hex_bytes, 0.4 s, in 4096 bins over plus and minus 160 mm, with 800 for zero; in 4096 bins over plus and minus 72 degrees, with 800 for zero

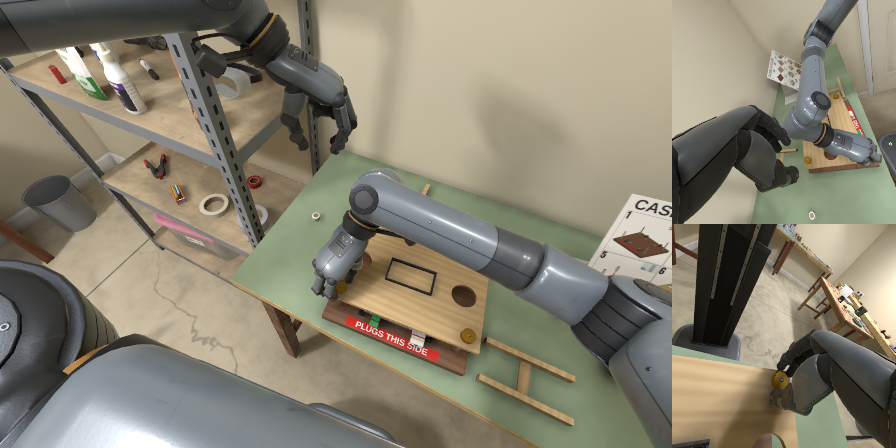R 8 564 268, 1 100 -1, -77 0 -64, 29, tips 17 24 123, 26 70 125, 6 69 125, -13 40 67. L -26 295 381, 0 100 0, -100 0 0, 32, tips 17 -22 123, 26 -71 125, 6 -71 125, -13 -40 66. Base. Camera 1493, 0 80 60, 100 0 0

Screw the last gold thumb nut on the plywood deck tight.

800800800800800800CC97FF82D7FE7F87A57F48007C97FF800800800800800800800800800AA2800800800800800800800800800800800800800800800
